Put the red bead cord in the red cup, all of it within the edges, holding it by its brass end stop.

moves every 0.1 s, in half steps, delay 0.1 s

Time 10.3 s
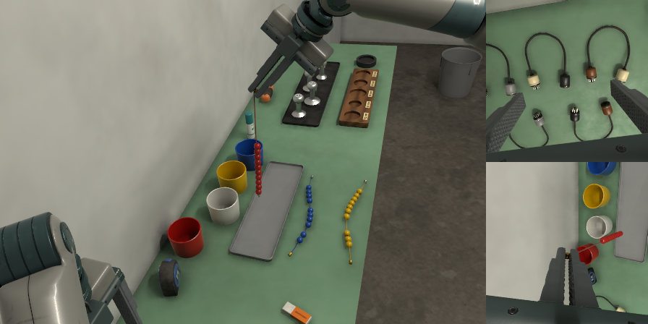C539 R491608439441578521567561459007e611579409 L436647318500600500533500595128e474613249

R367496443
R371494445
R376494448
R387494453
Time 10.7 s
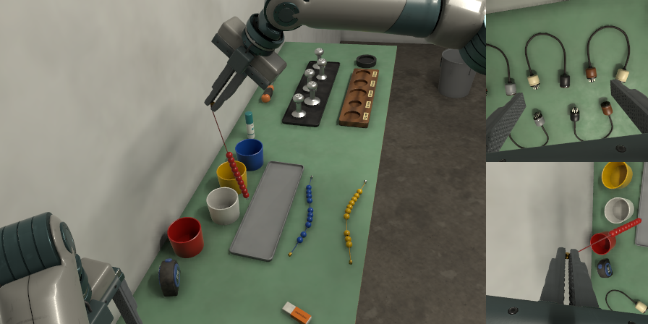C539 R467608429441578521567561459007e587571401 L436647318500600500532500595128e474613249

R400496458501500503500
R417496464
R431496469
R446496474e438510481
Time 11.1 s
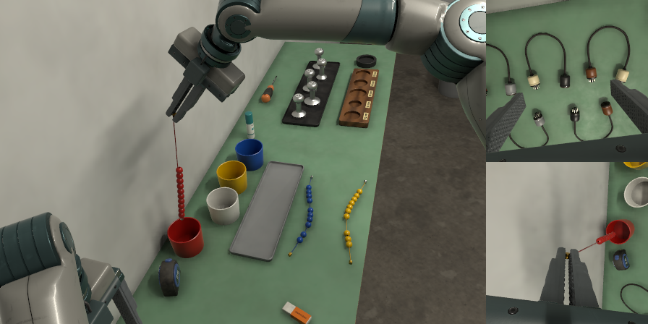C539 R452608423441578521567562459007e575570396 L436647318500600500532500595128e474613249

R459498479e449516490
R473498486e462518499
R485496490e473518500
Re481514502
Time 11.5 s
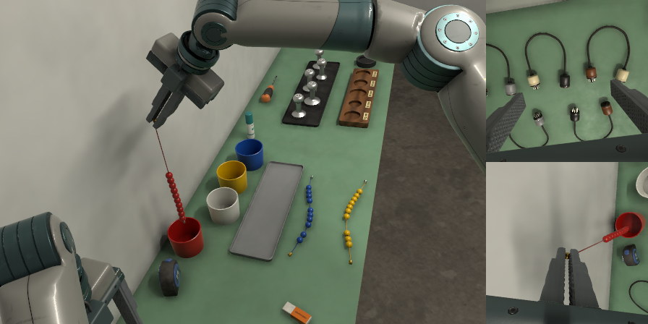C539 R443608420441578521567562459007e566572394 L436647318500600500533500595128e474612249

hold
hold
hold
hold
